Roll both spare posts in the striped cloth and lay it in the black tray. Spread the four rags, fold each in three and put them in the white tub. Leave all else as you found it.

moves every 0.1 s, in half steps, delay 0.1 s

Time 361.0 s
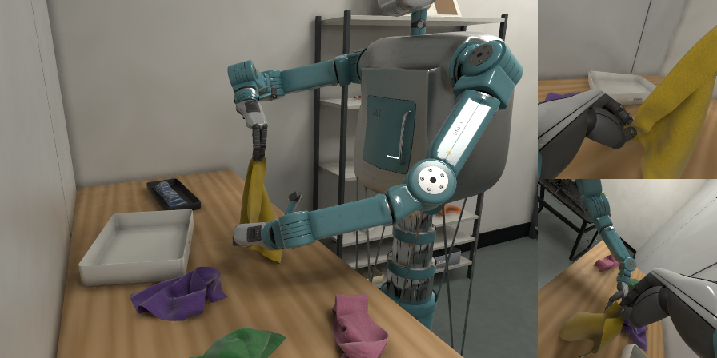C517 R489560507500600500522500402000t516544622i518556625m504553623e498523598 L485609487502558581600500498000t516456622i521444625m504446623e578564449

R467508518 L510464455480490499500i500517493
R465506518500496500500 L506458460478488499500
R463502516500496502500 L500452466474488499500t502481491
R461500514500496502500 L496446468472488497500m501504498
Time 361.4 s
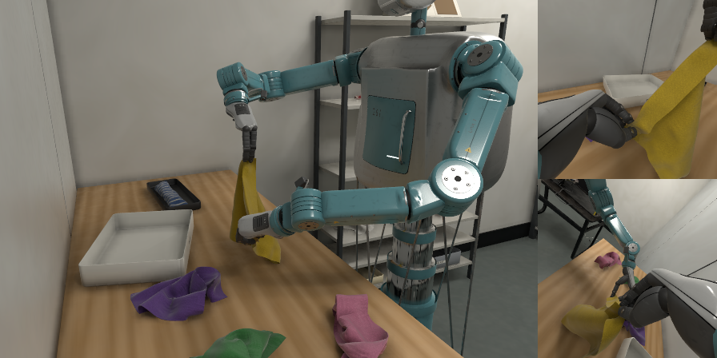C517 R483562510501600500524500403000t516544622i518556625m504553623e498524599 L487602477496569572600499506000t517456622i523444625m504447623e585562438

R459500514500496500500 L492440470470488496500i496516493
R459500516500496500500 L491436474470488494500
R459500514500494500500 L487432481468488494500
R461500512500496502500 L485432487468486494500
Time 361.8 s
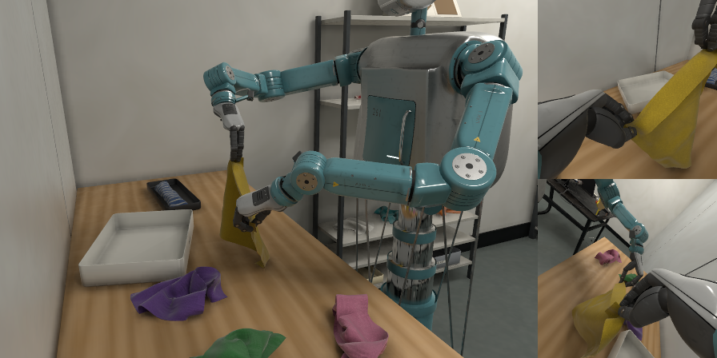C517 R475562513500600500527500404000t516544622i519556625m504553623e498524598 L486592471492582557599500514000t516456622i523445625m504447623e585555431

R464500508500496504500 L486436493470486494500
R468500508498498506500 L486438497470486492500
R472498507498498508500 L486440501472486491500
R474500507498500508500 L488442503472486491500
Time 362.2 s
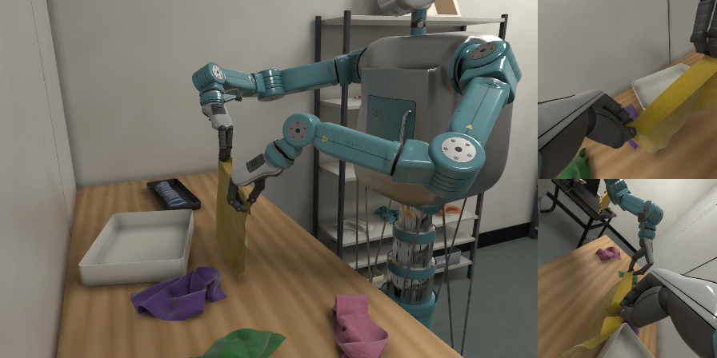C517 R467562515498600499530500405000t516544622i519556625m504553623e498523595 L483577467492594534597499525000t516456622i521444625m504447623e577547430

R478500505498500506500 L490446503474486491500
R480500505498500506500 L490450505478488493500
R484500503498498506500 L490456505480490493500
R488500503 L494468504484492495500
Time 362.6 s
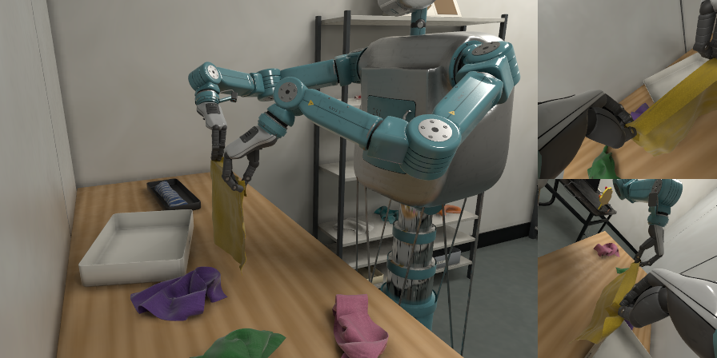C517 R462562516494600498530500405000t516544622i519556625m504553623e498522595 L481567468495598517594499533000t516456622i521444625m504447623e568540434

L498484502
hold
hold
hold
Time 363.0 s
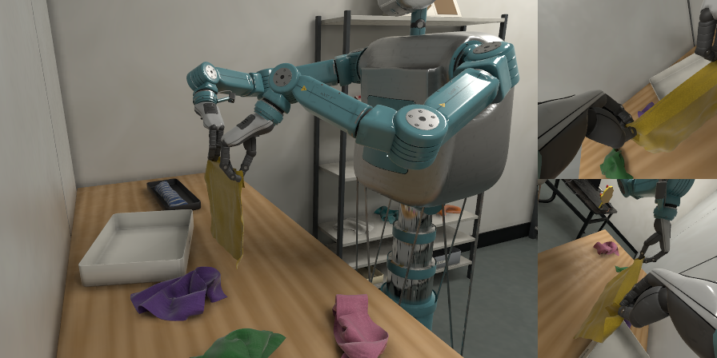C517 R460562517492600497531500405000t516544622i519556625m504553623e498522594 L480562468497600508593500538000t516456622i521444625m504447623e564536436

hold
hold
hold
hold
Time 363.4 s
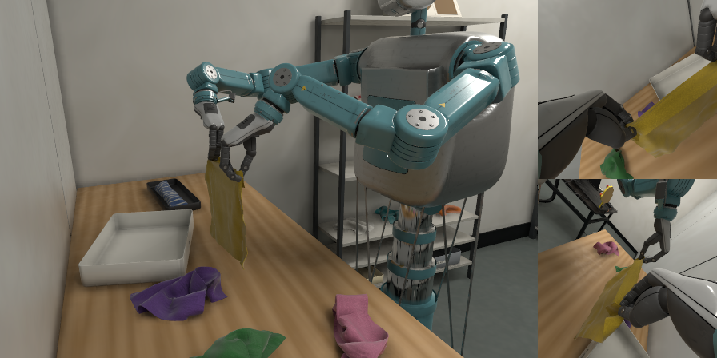C517 R460562517492600497531500405000t516544622i519556625m504553623e498522594 L480562468497600508593500538000t516456622i521444625m504447623e564536436

hold
hold
hold
hold
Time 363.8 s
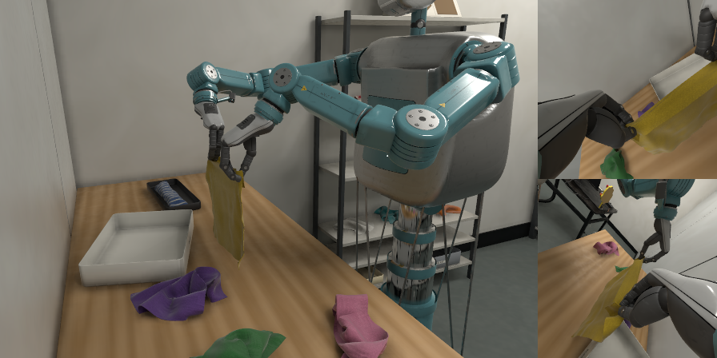C517 R460562517492600497531500405000t516544622i519556625m504553623e498522594 L480562468497600508593500538000t516456622i521444625m504447623e564536436

hold
hold
hold
hold
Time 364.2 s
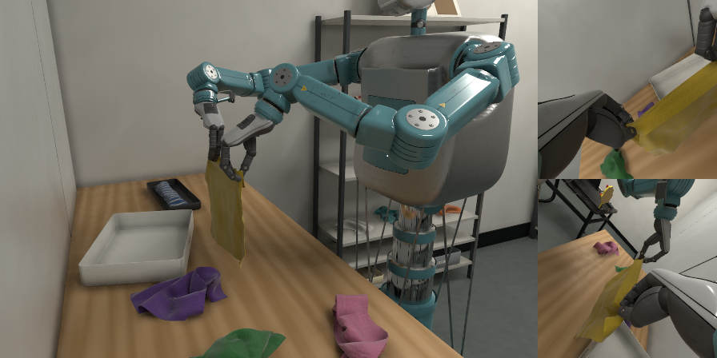C517 R460562517492600497531500405000t516544622i519556625m504553623e498522594 L480562468497600508593500538000t516456622i521444625m504447623e564536436

hold
hold
hold
hold
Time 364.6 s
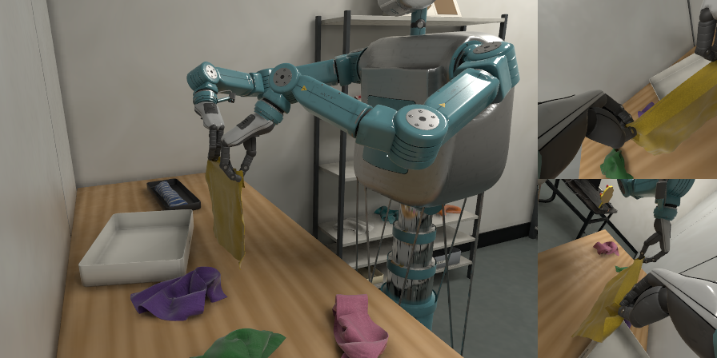C517 R460562517492600497531500405000t516544622i519556625m504553623e498522594 L480562468497600508593500538000t516456622i521444625m504447623e564536436

hold
hold
hold
hold
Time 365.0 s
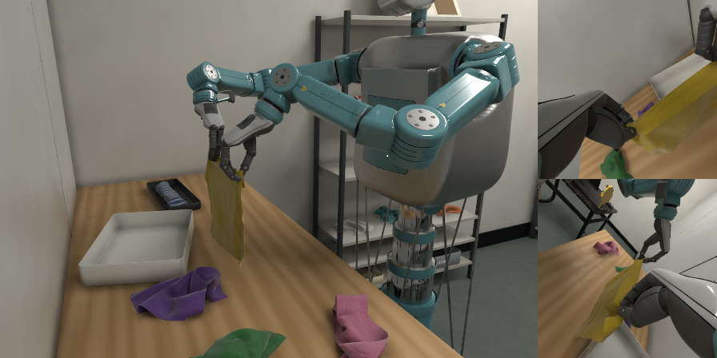C517 R460562517492600497531500405000t516544622i519556625m504553623e498522594 L480562468497600508593500538000t516456622i521444625m504447623e564536436

hold
hold
hold
hold
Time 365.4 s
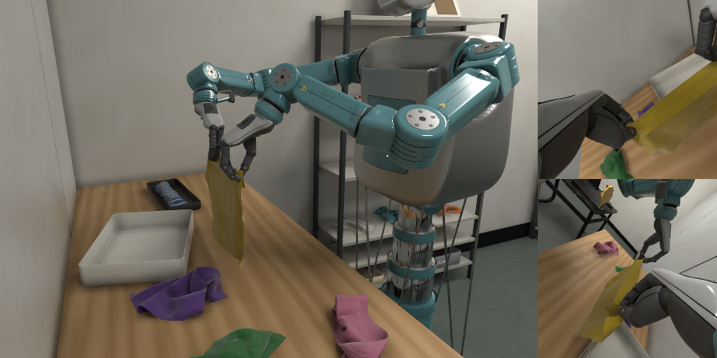C517 R460562517492600497531500405000t516544622i519556625m504553623e498522594 L480562468497600508593500538000t516456622i521444625m504447623e564536436

hold
hold
hold
R488508497 L488510493
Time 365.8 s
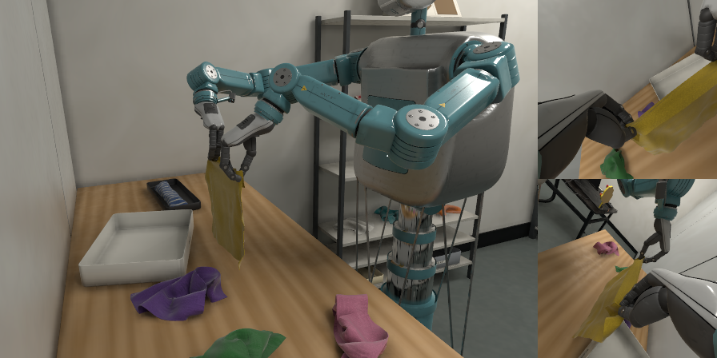C517 R460562517492600497531500405000t516544622i519556625m504553623e498522594 L480562468497600508593500538000t516456622i521444625m504447623e564536436

R476518491 L477518489
R473524489 L475524487
R480526493 L480528491
R490530499 L490532495e502506502
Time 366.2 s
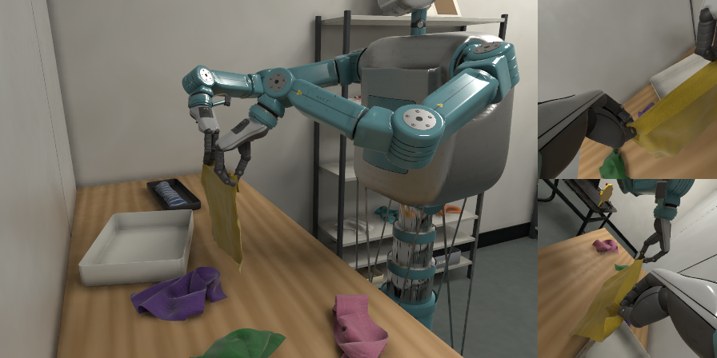C517 R457564515492600497531500405000t516544622i519556625m504553623e498523590 L477564467497600508593500538000t516456622i521444625m504447623e563537437

R500534502 L500536498
R514538507 L514540503
R529544513e504524538 L529544511
R541548518e507526552 L539548516498500498500
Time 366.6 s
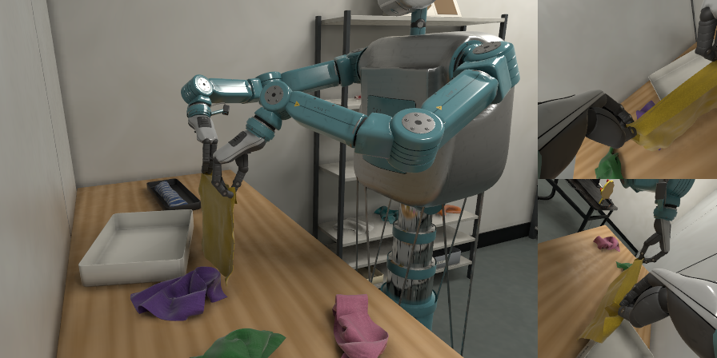C517 R456571515492600497531500405000t516544622i519556625m504553623e499526589 L476571466497600508593500538000t516456622i521444625m504447623e564539438

R549552521500500498500 L543552518496500498500
R555556525 L549556519496500498500
R559560527 L557560523496500498500
R566562529502500498500 L561562525494500496500
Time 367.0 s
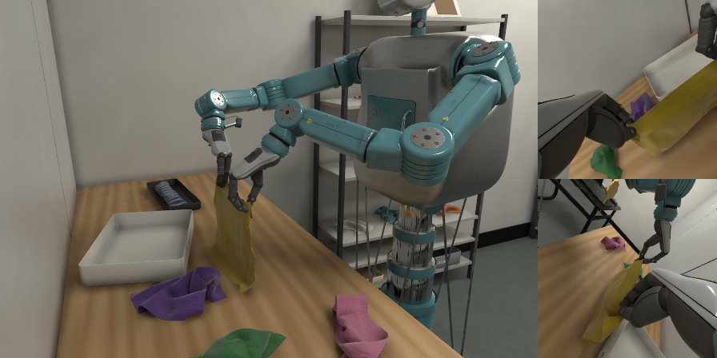C517 R466582519492600497531500405000t516544622i519556625m504553623e501532599 L485582470497600506593500538000t516456622i521444625m504447623e569546436

R570562530502500496500 L565562527494500496500
R572564530 L565562527496500496500e534530496
R572562530502500496500 L565560527496500496500
R572560530502500496500 L563560527
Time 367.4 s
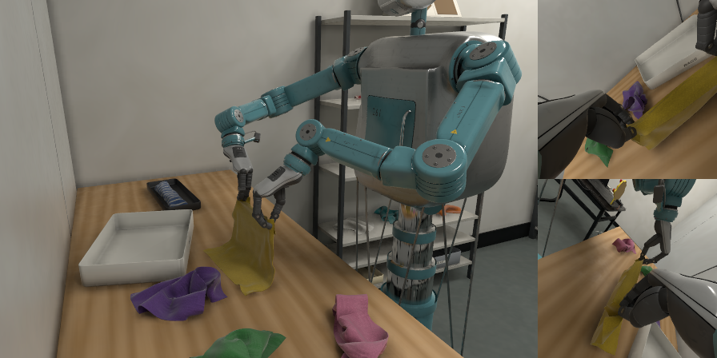C517 R479594524494600498531500405000t516544622i519556625m504553623e505539610 L498595475499600502592500538000t516456622i521444625m504447623e577553436

R570560532502500496500e522518541 L563560527
R572560532502500496500e524516537 L563558527
R570560530502500496500e524518533 L563556527
R570556528502500496500 L563554525
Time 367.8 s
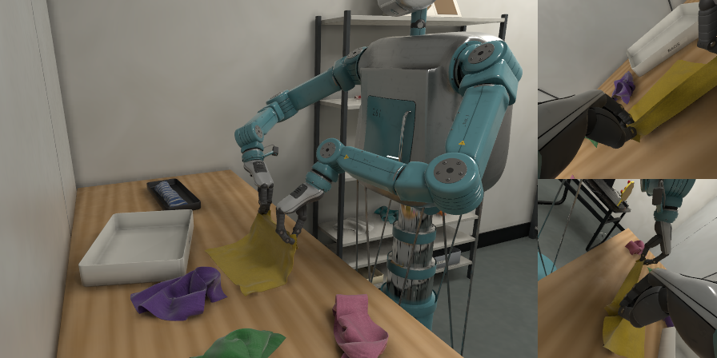C517 R494606530496600499531500405000t516544622i519556625m504553623e510543618 L511607481500600500593500538000t516456622i521444625m504447623e585560436

R565552527502500496500 L561552523
R559546525502500496500 L553544521
R553542523502500496500 L549540519
R549534521 L545532518e524512503
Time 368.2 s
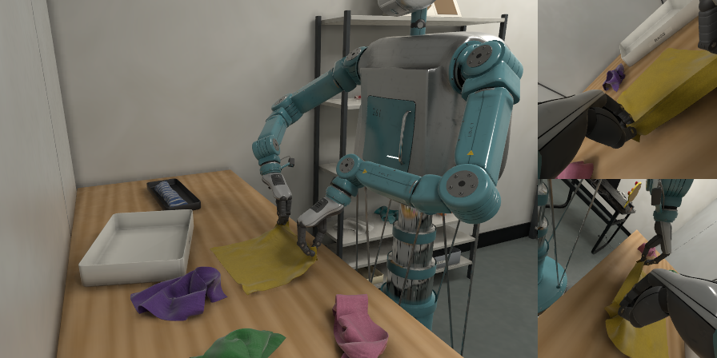C517 R507617535498600500531500405000t516544622i519556625m504553623e515547623 L524617486500600500593500538000t516456622i521444625m504447623e593565437

R543526520500500498500 L539526516e520508503
R531522514 L527522511e514506503
R516522507 L516522505
R506522504 L506522502
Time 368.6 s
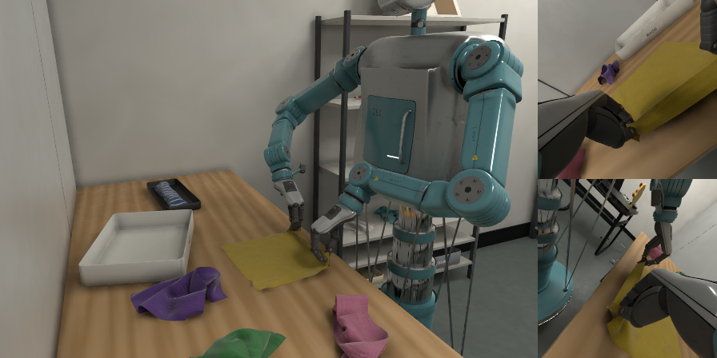C517 R515623539500600500531500405000t516544622i519556625m504553623e518549626 L532623489500600500593500538000t516456622i521444625m504447623e597568438

R500522500 L498520498
R494522498 L492520496
R490520497 L490518495
L492512496
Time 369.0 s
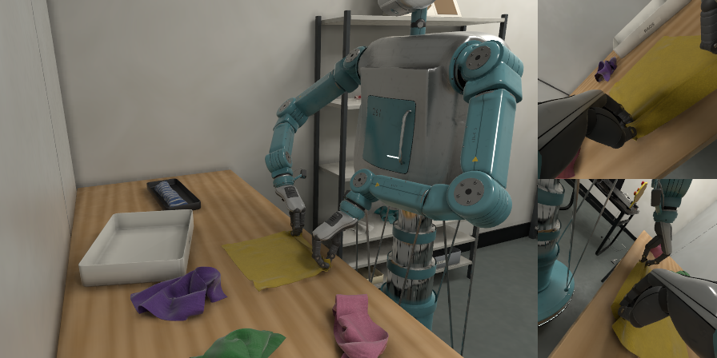C517 R516627539500600500531500405000t516544622i519556625m504553623e519551625 L532627489500600500593499538000t516456622i521444625m504447623e598569439

hold
R498506502
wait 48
R498502502
R498500502 L500506498t502482492
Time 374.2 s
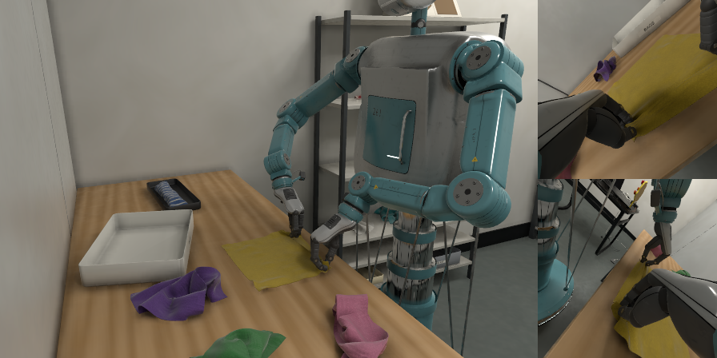C517 R515628539500600500531500405000t516544622i519556625m504553623e519551624 L531629489500600500593500538000t516456622i521444625m504447623e598569440

R500500502 Lt501488495i499512495m500502500
R504502504 L502506500t500501500i499503498m500497501
R506502504 L504506500t499510502i500497500m500493502
R508502506 Li500497500m500493502
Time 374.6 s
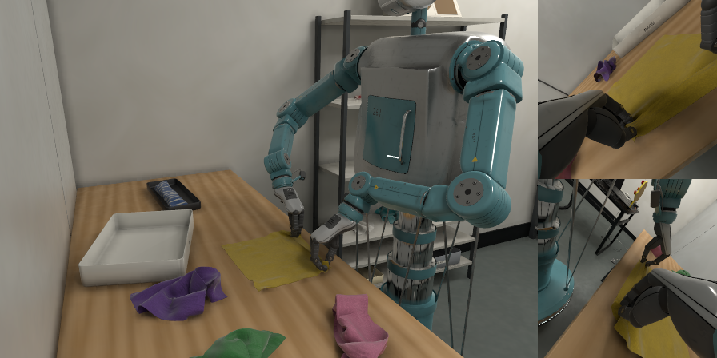C517 R515628539500600500531500405000t516544622i519556625m504553623e519551625 L531629489500600500593500538000t516456622i521444625m504447623e598569440

R508502506 L504504500t499514502i500492501m500490502
R508502504 L506504502i500493501m500494501
R508502504 Lt499513501i500489501m500491501
R508502504 L504506502t499509501
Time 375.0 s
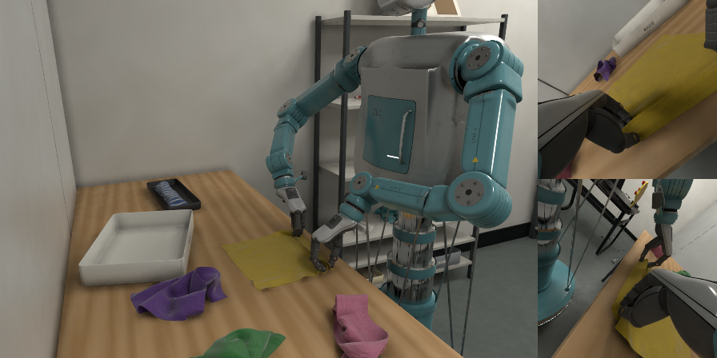C517 R517628540500600500531500405000t516544622i519556625m504553623e519551626 L532629489500600500593500538014t515468624i521439625m504438625e599569440

R508502504 L504506502t499512500i500488500m499490501
R508502502 L506506502t500509500
R508502502 L506506502t500511500i499489500m499490501
R508502504 Lt500509500i499491500m500491501
